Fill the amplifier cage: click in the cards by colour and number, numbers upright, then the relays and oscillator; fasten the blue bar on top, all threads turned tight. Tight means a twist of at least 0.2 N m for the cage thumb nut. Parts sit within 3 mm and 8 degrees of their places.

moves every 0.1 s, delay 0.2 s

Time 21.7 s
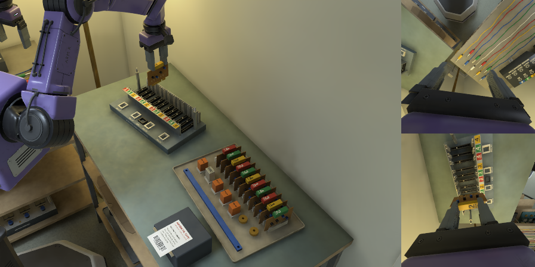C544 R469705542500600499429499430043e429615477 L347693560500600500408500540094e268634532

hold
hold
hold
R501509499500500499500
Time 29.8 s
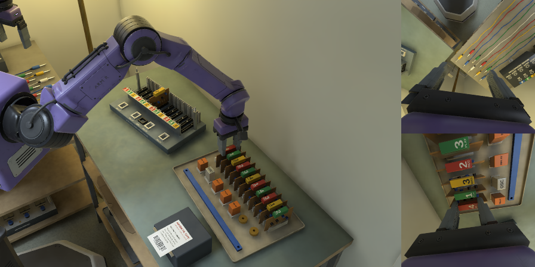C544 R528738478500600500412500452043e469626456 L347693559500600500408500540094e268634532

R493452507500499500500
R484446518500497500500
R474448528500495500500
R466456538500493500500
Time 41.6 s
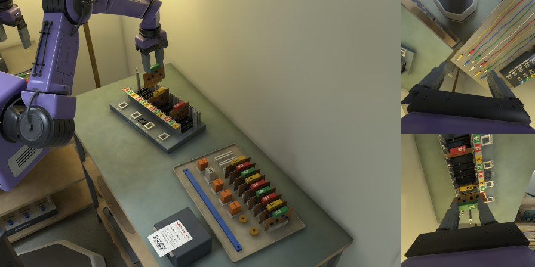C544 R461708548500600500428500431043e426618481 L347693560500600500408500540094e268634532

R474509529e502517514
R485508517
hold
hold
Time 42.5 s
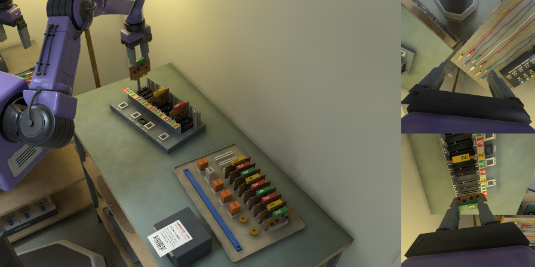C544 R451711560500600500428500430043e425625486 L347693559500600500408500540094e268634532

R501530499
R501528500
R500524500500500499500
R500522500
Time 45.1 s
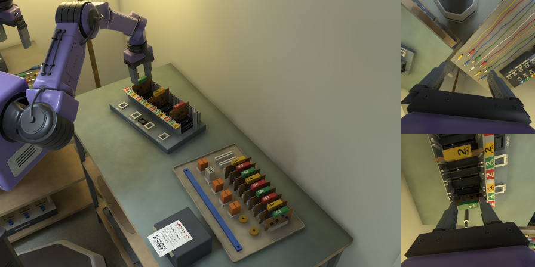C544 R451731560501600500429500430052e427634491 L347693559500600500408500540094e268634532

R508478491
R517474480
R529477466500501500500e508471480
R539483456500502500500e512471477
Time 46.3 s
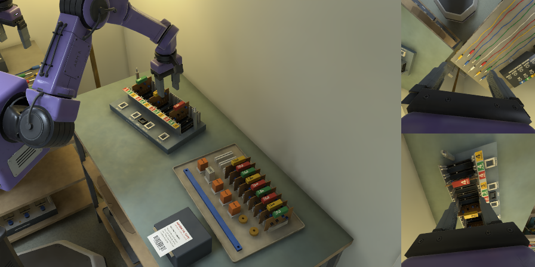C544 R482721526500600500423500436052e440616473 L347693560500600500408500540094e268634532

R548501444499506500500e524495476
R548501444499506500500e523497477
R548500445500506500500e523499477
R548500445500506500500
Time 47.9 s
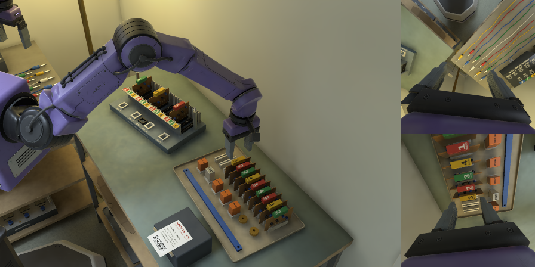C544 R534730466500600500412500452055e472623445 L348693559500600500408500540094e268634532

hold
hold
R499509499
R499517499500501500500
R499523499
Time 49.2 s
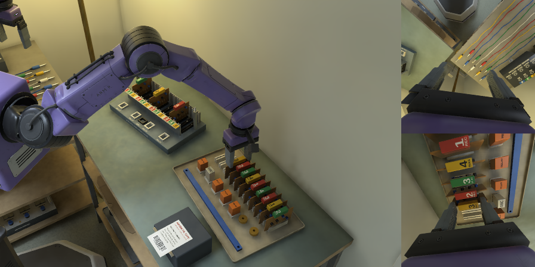C544 R534738466500600500412500453043e474628446 L347693559500600500408500540094e268634532

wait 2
R500490500
R500478501e491487501
R496461505e483478501
R490450511
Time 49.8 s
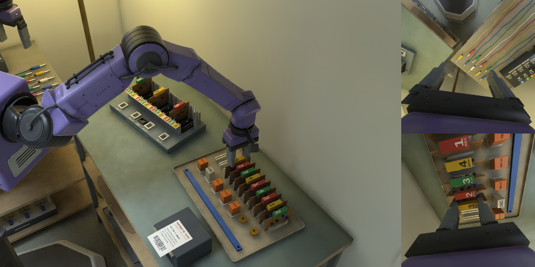C544 R534737466500600500412500453043e474626446 L348693560500600500408500540094e268634532

R480447524500498500500
R470451536500496500500
R462460546500494500500
R457468552500493500500
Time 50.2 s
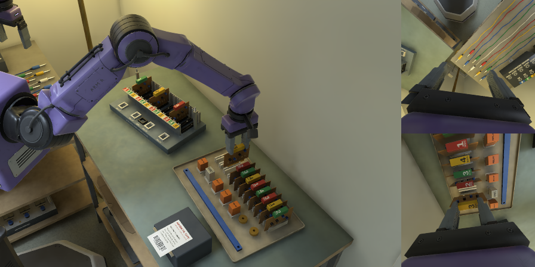C544 R531722470500600500412500452043e465617447 L347693559500600500408500540094e268634532

R454474554499492501500
R453478556500492501500
R452480556500491501500e469489521
R452481557500491500500
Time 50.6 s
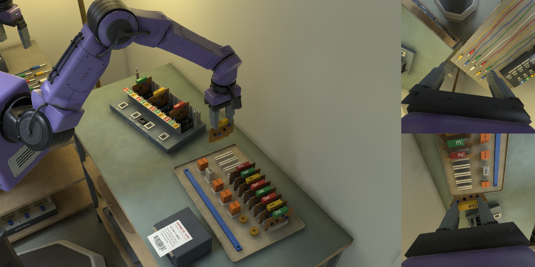C544 R517712486500600500416500445043e455611453 L347693560500600500408500540094e268634532

R452481557500491500500
R452481557500491500500
R452484557500491501500
R453489557500492501500
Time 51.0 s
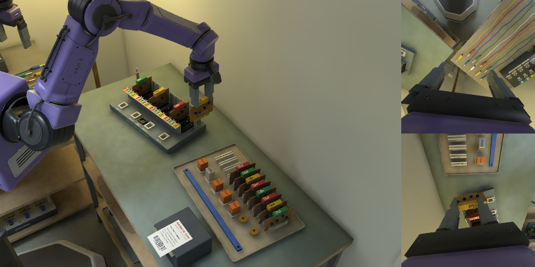C544 R502706504500600499422500438043e445608459 L347693559500600500408500540094e268634532

R456501553501494501500
R461513547501495500500
R472524533
R483527520
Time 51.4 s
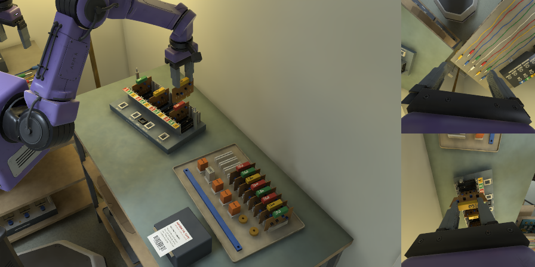C544 R487703522500600499427500431043e439610466 L347693559500600500408500540094e268634532

R492521509
hold
hold
R500501500
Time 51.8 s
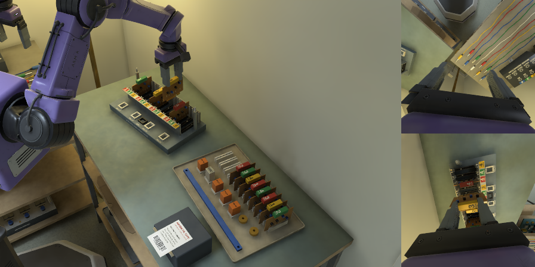C544 R482711529500600500429500430043e439613471 L347693560500600500408500540094e268634532

hold
hold
R501510499e499504506
R501520499499500500500
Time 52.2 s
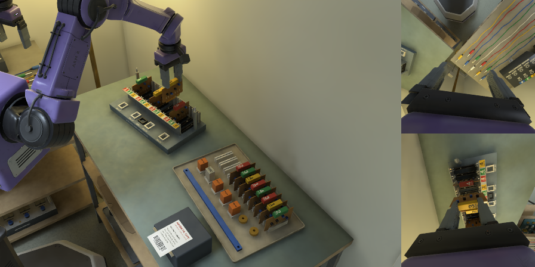C544 R481711529500600500429500430043e439613471 L347693560500600500408500540094e268634532

R500528499
R500531499499500499500 L500500500
R500528500
R500525499
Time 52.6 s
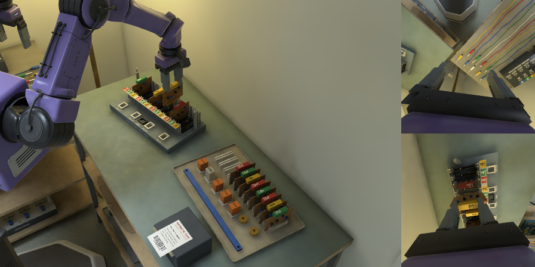C544 R482717529500600499429500430043e439616474 L347693559500600500408500540094e268634532

R500522499
R500521499
R500520500
R500520500
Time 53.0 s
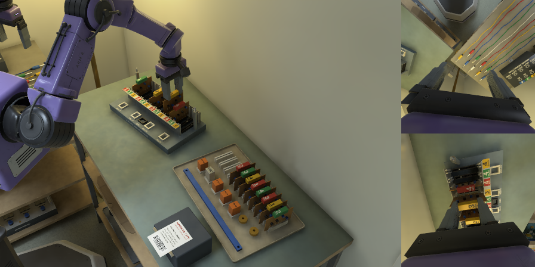C544 R482725529501600499429500430043e441619477 L347693559500600500408500540094e268634532

R500518500
R500517500
R500514500
R500514500
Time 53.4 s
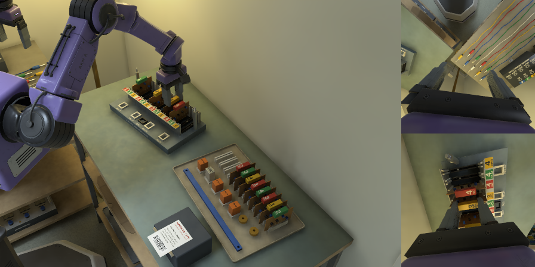C544 R482732529501600499429500430043e442622479 L347693560500600500408500540094e268634532

hold
R500513500
R500506500
R500499500
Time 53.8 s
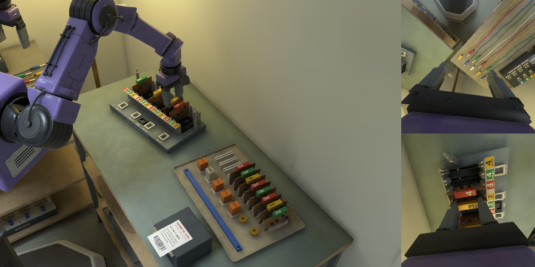C544 R482732529501600499429500430043e442623479 L347693559500600500408500540094e268634532

R500498500
hold
hold
hold
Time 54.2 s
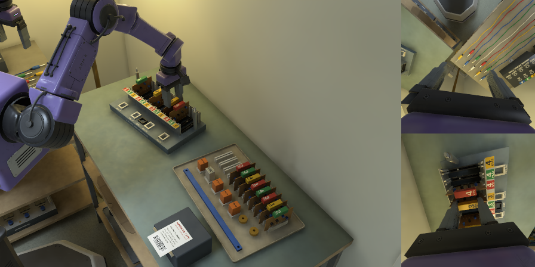C544 R482732529501600499429500430043e442622479 L347693560500600500408500540094e268634532

hold
R500498500500500501510
R500498500500500501509
hold
hold
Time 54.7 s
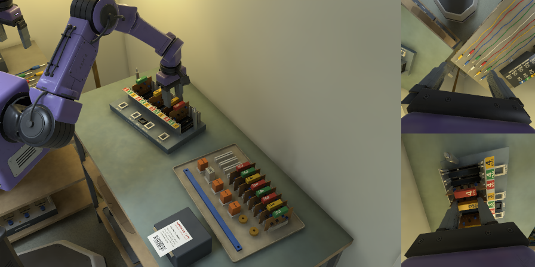C544 R482731529501600499429500430053e442622478 L347693560500600500408500540094e268634532

R500498500
R501490499
R502480497
R509471488500501500500
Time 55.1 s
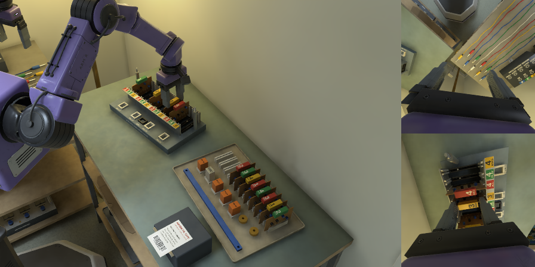C544 R482731529500600499429499430052e442622478 L347693559500600500408500540094e268634532

R517467478500502500500e499480480
R528473464500503500500e506481476
R537482454500505500500e512485474
R542494447500506500500e519490474
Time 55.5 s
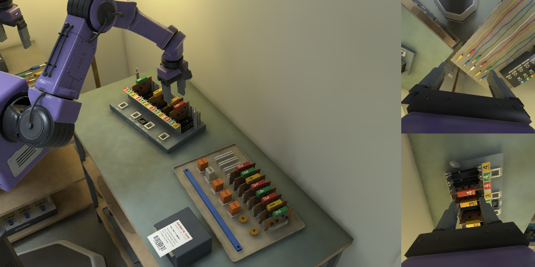C544 R485722525501600499428500431052e442616473 L347693560500600500408500540094e268634532

R544502445500507500503e523495475
R544507444500508500500e525498477
R544508444500508500500e526501477
R544509444500508500500e527504478
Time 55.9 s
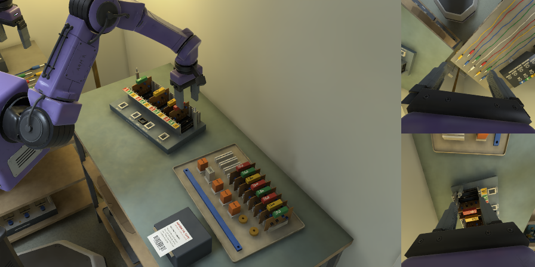C544 R498720509500600500424500435055e449613464 L347693559500600500408500540094e268634532

R544509444500508500500
R544510444500508500500
R544510444500508500500
R544510444500508500500
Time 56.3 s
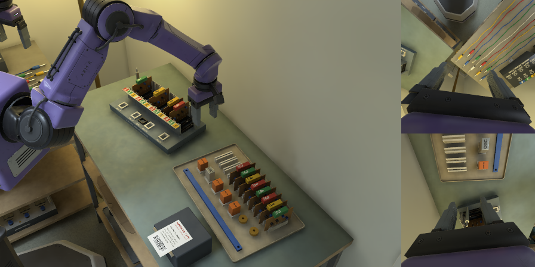C544 R512723491500600500418500442055e458615457 L347693559500600500408500540094e268634532

R544510445500507500500
R543510446500506500500
R540510450
R532512459499503499500
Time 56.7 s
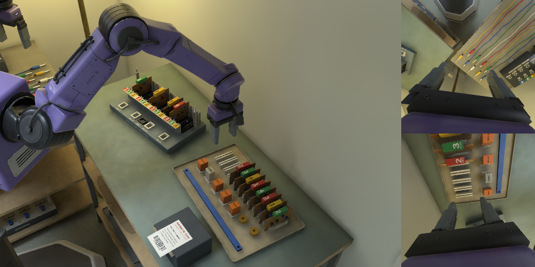C544 R526726474499600500414500449055e467619448 L347693559500600500408500540094e268634532

R523512469
R514509482
hold
R502502497
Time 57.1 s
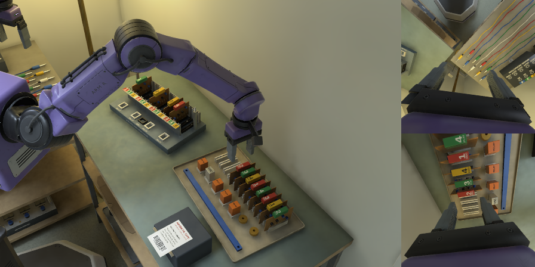C544 R537730461500600500412499452055e473624443 L348693559500600500408500540094e268634532

R500500499500500500500
hold
R500500500
hold
R500505501
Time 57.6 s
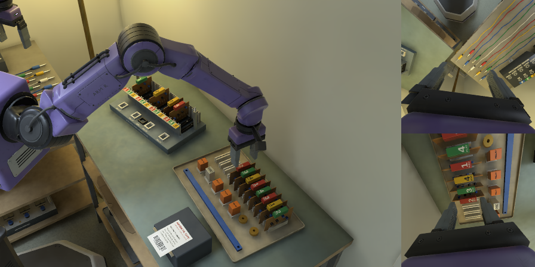C544 R538730460500600500412500452055e473624443 L347693559500600500408500540094e268634532

R499513501
R499520500
R499523500e507512505
R500519500501501500500e505510504
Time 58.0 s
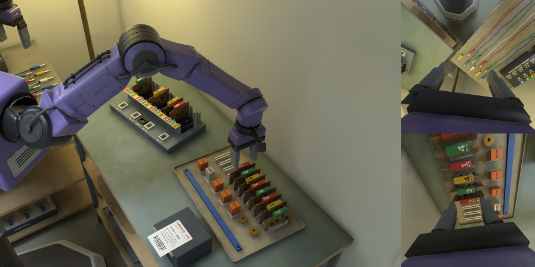C544 R537733460500600499412499452055e474626443 L347693559500600500408500540094e268634532

R500512500
R500505500
hold
R500500500500500500475
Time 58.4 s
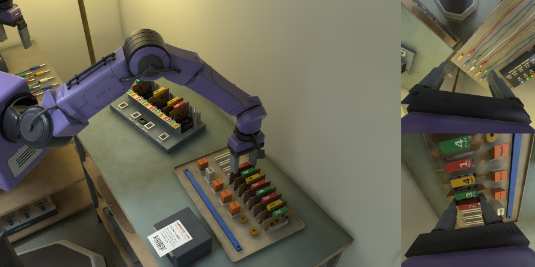C544 R537738460500600500412500453055e476629444 L348693559500600500408500540094e268634532

hold
R500500500
hold
hold
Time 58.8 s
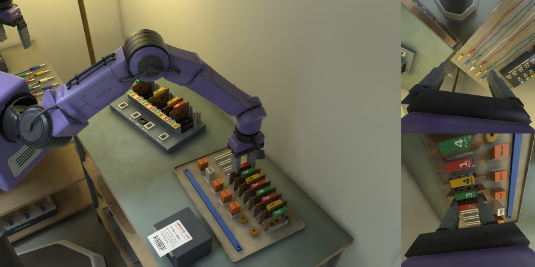C544 R537738460500600500412500453043e476629444 L347693559500600500408500540094e268634532

hold
R500490500
R499480501
R496470504
R490467510
R480466523
R470468536
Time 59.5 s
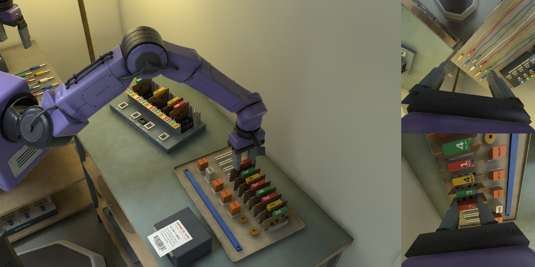C544 R537732460500600500412500453043e473624444 L348693559500600500408500540094e268634532

R462470546500498500500
R457472551500497500500
R455473553500496500500
R454473553500495500500
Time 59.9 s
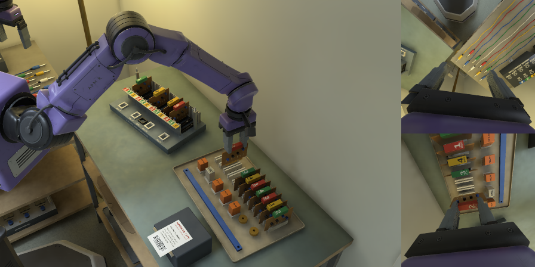C544 R528722472500600500412500452043e463616449 L348693559500600500408500540094e268634532

R454474554500495501500e465483521
R454474554500494501500
R454474554500494501500
R454474554500494500500
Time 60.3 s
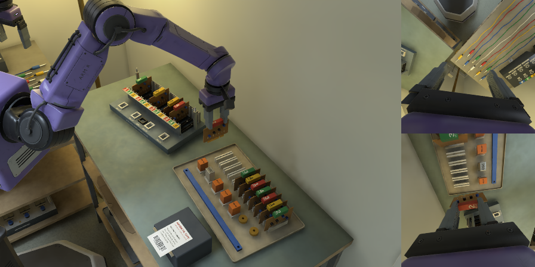C544 R513714488500600500415500448043e452610455 L347693559500600500408500540094e268634532

R454474554500494500500
R454474554500494501500
R454474554500493501500
R454474554500493501500e473499516
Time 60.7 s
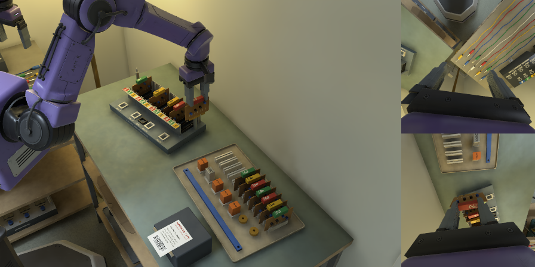C544 R499706506501600500418500442043e442607460 L347693559500600500408500540094e268634532

R454474554500493500500e474501517
R454475554501494500500e475504518
R453479555501494500500
R453486555500495500500
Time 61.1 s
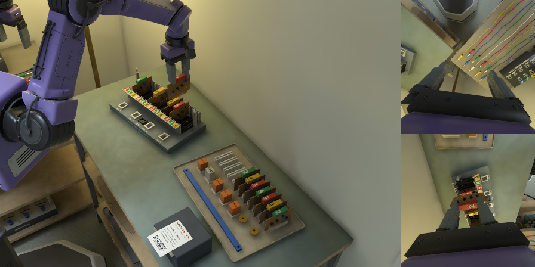C544 R484697523500600499423500436043e434607466 L347693559500600500408500540094e268634532

R454499555500495501500
R456513552500495501500
R464532543
R473545531
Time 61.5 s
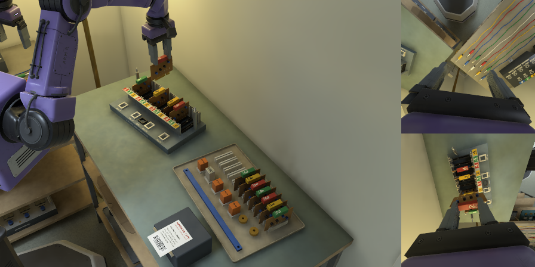C544 R469694540500600499427500432043e429612473 L347693559500600500408500540094e268634532

R484547519501499500500
R492541509e497517516
R497526503
hold
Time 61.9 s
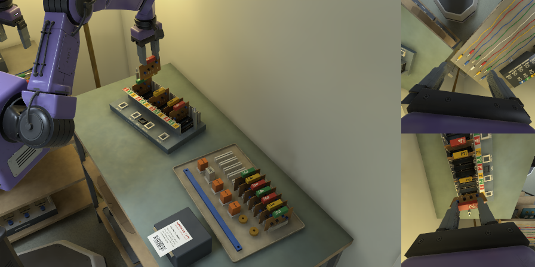C544 R461706550500600499428499430043e428619481 L347693560500600500408500540094e268634532

hold
hold
hold
R501510500
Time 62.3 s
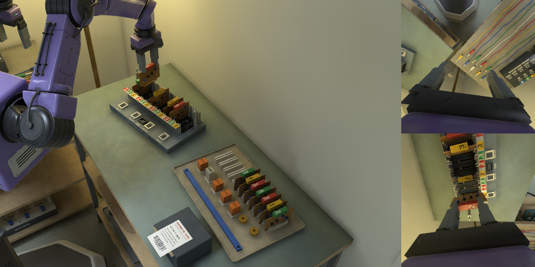C544 R460711550500600500429500430043e427620482 L347693559500600500408500540094e268634532

R501520500
R501529500
R501531500
R501529500
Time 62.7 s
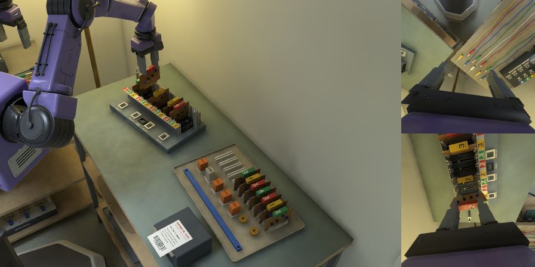C544 R460716550500600500428500430043e428622484 L347693559500600500408500540094e268634532

R500525499
R500522500500500499500
R500521499
R500521500
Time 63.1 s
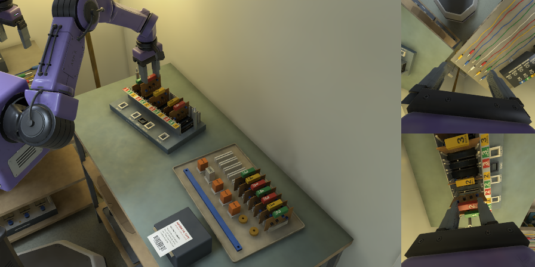C544 R461724550500600500429500430043e429625486 L347693560500600500408500540094e268634532

R500520500
R500519500
R500517500
R500514500
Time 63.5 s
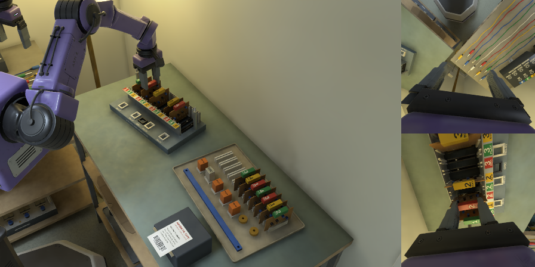C544 R460731550501600500429500430043e429629488 L347693559500600500408500540094e268634532

R501514500
hold
R501513500
R501506500
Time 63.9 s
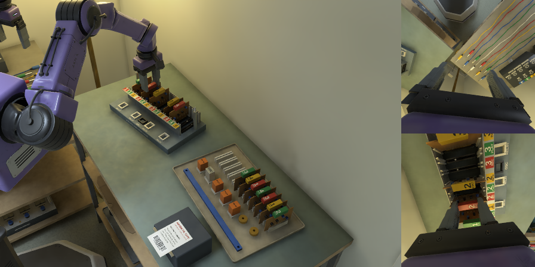C544 R460732550501600499429500430043e430630489 L347692559500600500408500540094e268634532

R501499500
R501498500
hold
hold
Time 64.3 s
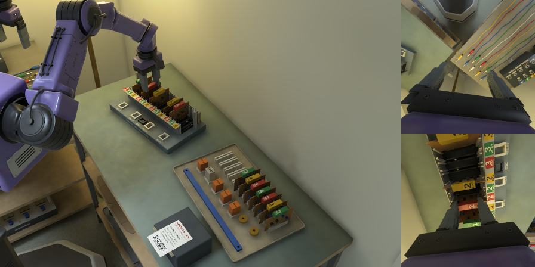C544 R460732550501600499429500430043e430629488 L347693559500600500408500540094e268634532

hold
hold
R500500500
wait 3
R500500500500500500510
R500500500500500500509
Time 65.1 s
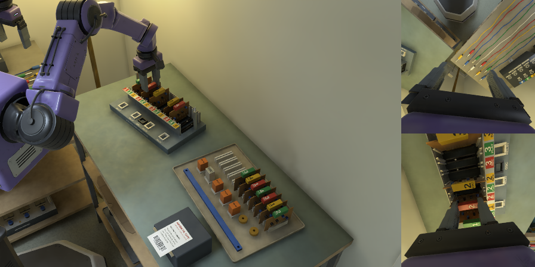C544 R460732550501600499429500430043e430629488 L347693559500600500408500540094e268634532

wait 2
R500499499
R501491499
R502480498
R509471490
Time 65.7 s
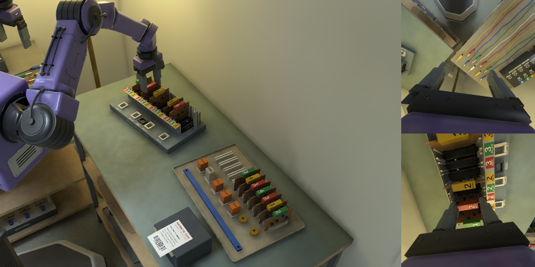C544 R460732550501600499429500430052e429629488 L347693559500600500408500540094e268634532

R518466478
R529471465500501501500
R538479454500503501500
R543489448500504501500
